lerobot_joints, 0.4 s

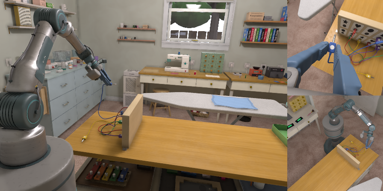R joints 19 36 85 -44 54 -66, 615 -351 1051, 1 -59 -80, -95 25 -19, 19. Torso joints 184. Base. Camera -684 -257 1382, 92 -24 -30, -24 -97 4
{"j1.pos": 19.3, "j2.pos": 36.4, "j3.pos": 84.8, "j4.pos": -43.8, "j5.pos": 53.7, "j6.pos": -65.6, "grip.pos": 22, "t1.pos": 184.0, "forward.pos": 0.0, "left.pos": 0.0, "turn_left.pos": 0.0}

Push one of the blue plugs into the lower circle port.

{"j1.pos": 25.1, "j2.pos": 49.6, "j3.pos": 76.8, "j4.pos": -44.5, "j5.pos": 55.0, "j6.pos": -64.9, "grip.pos": 0, "t1.pos": 184.0, "forward.pos": 0.0, "left.pos": 0.0, "turn_left.pos": 0.0}
